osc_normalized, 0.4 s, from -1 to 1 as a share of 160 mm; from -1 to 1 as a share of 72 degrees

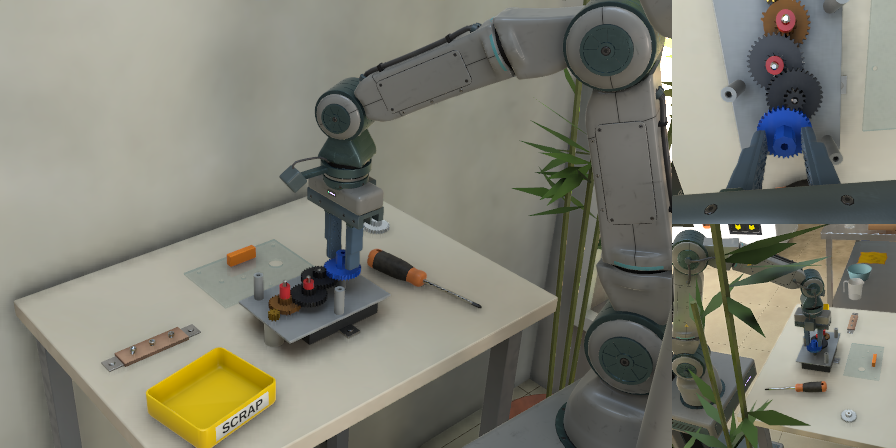R 435 184 947, 0 0 -100, 100 4 0, 30. Camera -422 875 1617, 68 -54 -49, -61 -79 2

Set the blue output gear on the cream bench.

[0.000, 0.001, 0.003, 0.000, 0.000, 0.000, 0.99]
